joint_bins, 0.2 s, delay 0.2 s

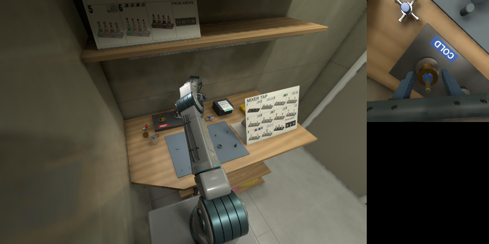R joints 2 73 -36 44 37 71 107, 746 -167 79, 0 1 -100, -71 70 0, 54. Torso joints 609. Base. Head -17 46. Camera 1 127 772, 67 -20 -72, -29 -96 0

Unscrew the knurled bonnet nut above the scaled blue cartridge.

128 127 128 129 127 127 125 63 128 128 128 128 128 128
